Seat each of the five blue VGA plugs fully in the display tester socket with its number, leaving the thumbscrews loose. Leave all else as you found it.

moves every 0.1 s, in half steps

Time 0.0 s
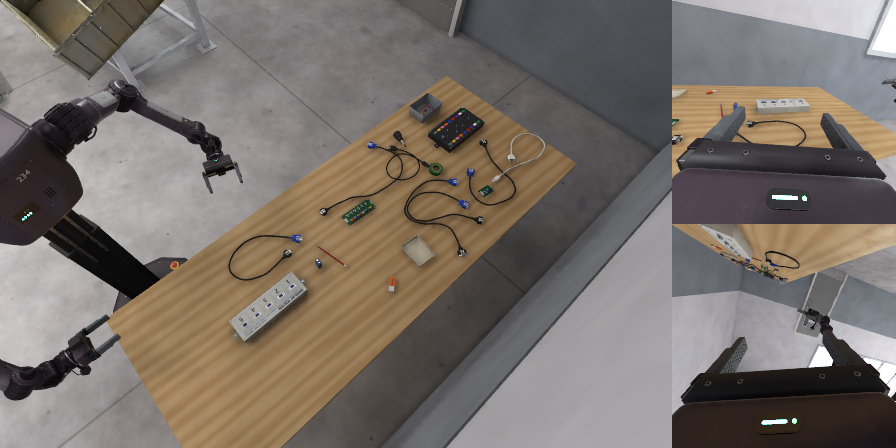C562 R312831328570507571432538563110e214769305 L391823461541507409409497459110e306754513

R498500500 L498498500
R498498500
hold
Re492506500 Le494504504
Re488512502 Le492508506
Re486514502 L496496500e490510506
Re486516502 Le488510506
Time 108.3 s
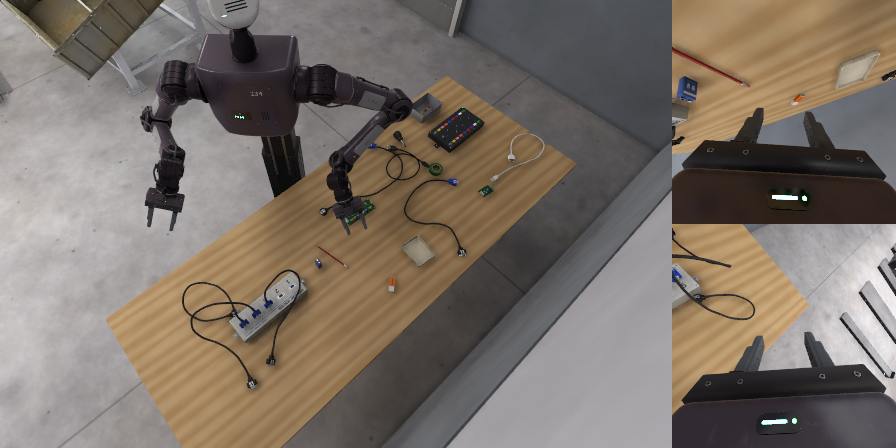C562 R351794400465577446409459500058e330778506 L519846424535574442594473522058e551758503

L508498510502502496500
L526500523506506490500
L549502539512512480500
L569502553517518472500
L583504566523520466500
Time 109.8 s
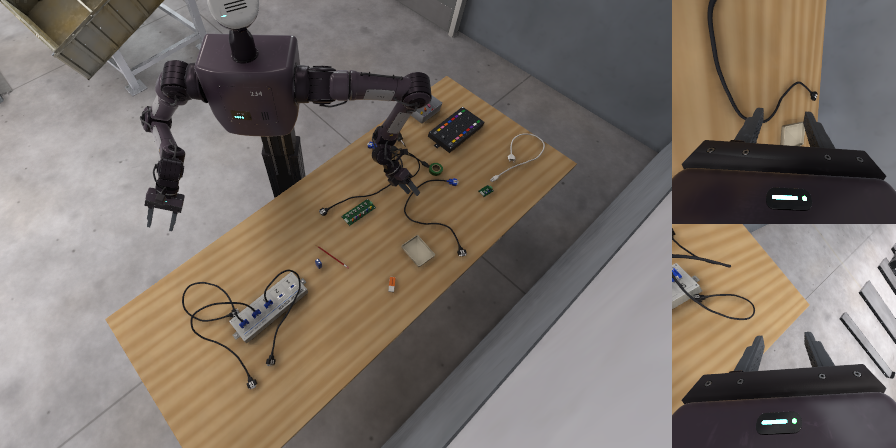C562 R351794400465577446409459500058e331778506 L578849470564568463541430442058e563731491

L579502566536524477500
L577502566536524479500
L577502566538524481500
L575504564540524483500
L571504559540524483500
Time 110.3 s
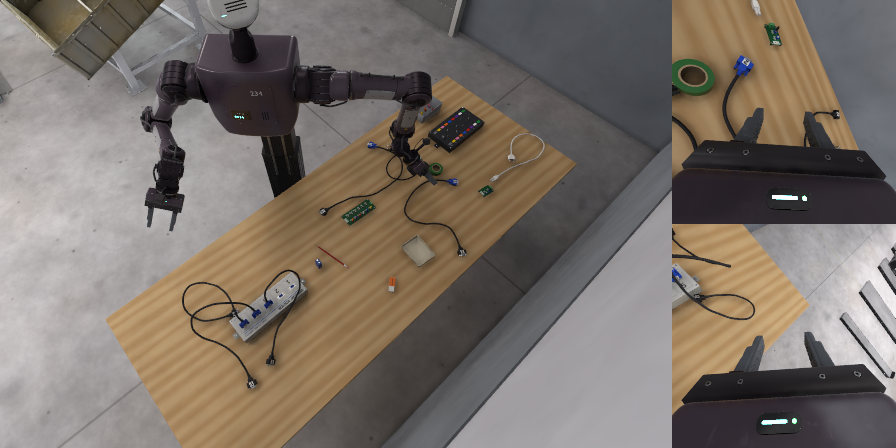C562 R351794400465577446409459500058e331778506 L603851489569566472507455411058e563729490

L565506557540524487500
L561506553542524491500
L559512549542522493500
L559522547538520495500
L553534539530516499500e492534522
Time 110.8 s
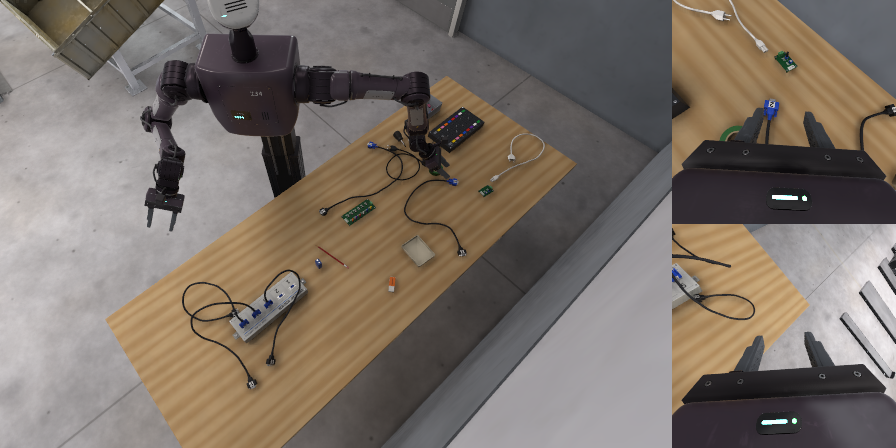C562 R351794400465577446409459500058e331778506 L619855501570569482486489402058e562732494

L545544529522510502500
L532548513512506502500
L518544504506502500500
L508532500
L504518500500498500500
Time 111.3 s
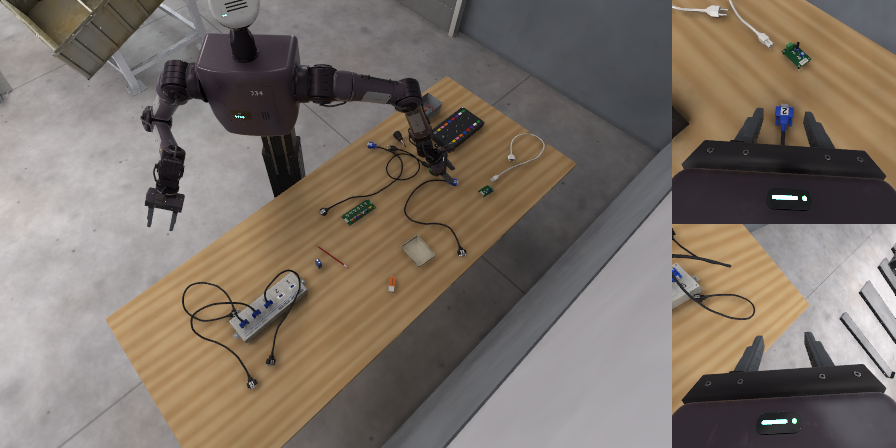C562 R351794400465577446409459500058e331778506 L627867505568572486480500402058e558745500

L500506500
L500500500
hold
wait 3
L496498502
hold
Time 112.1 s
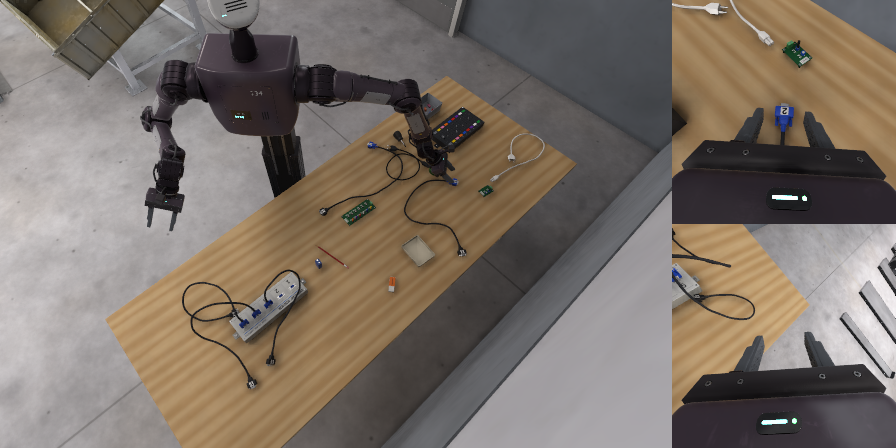C562 R351794400465577446409459500058e331778506 L628868504568572487481500402058e558746501

L496496500
hold
hold
L500498502
L502502502
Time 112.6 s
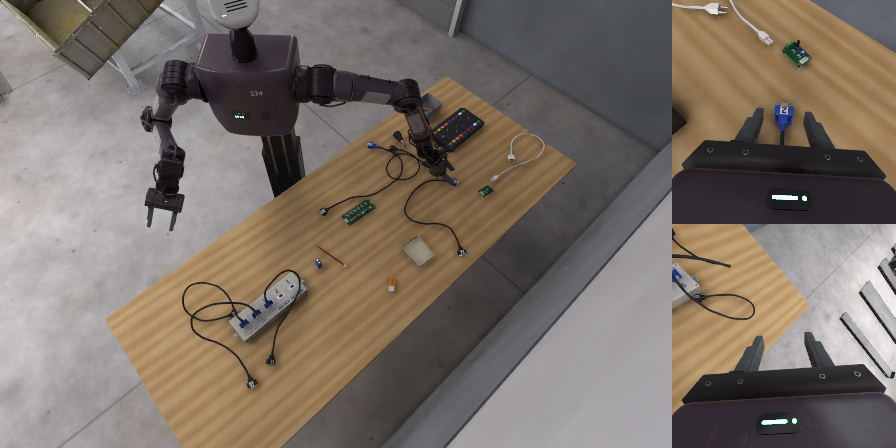C562 R351794400465577446409459500058e331778506 L627868504568572487481500402058e558746500

L506510500
L510520498
L516528496
L516530496
L512526498
